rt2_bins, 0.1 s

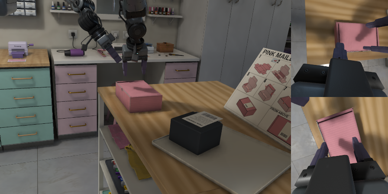R 515 135 999, 13 40 -91, 99 -10 10, 68. L 470 250 1026, 60 -19 -77, -16 -98 12, 0. Base. Camera 202 -924 1276, 31 89 -33, 95 -31 6

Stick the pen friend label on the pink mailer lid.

0 136 117 132 119 119 117 93 134 121 130 128 138 119 255 128 128 128
